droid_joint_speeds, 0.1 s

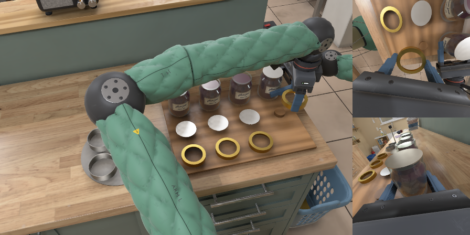R joints 91 47 -95 97 -18 42 -79, 818 -53 47, -2 97 -26, 100 2 0, 71. L joints 117 24 -99 105 114 -86 147, 672 -59 132, -1 0 -100, 93 -36 -1, 70. Torso joints 499. Camera 81 366 811, 65 -9 -75, -18 -98 -5

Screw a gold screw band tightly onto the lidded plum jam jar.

[0.00, 0.00, 0.00, 0.00, 0.00, 0.00, 0.00, 0.44, 0.02, -0.16, -0.20, -0.63, -0.02, 0.00, 0.15, 0.43, 0.005]
